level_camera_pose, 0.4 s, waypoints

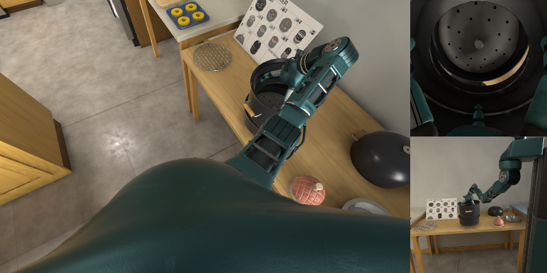R 291 566 450, -1 100 0, 67 0 -74, 148, tips 0 -104 141, 89 52 142, -89 51 145. Base. Camera 776, 0 90 45, 100 0 0
R573642363499600500567500426148t500500500i500500500m500500500 B500500500

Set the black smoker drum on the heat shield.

R575642365500600501571500430148t500487490i514508487m491505491
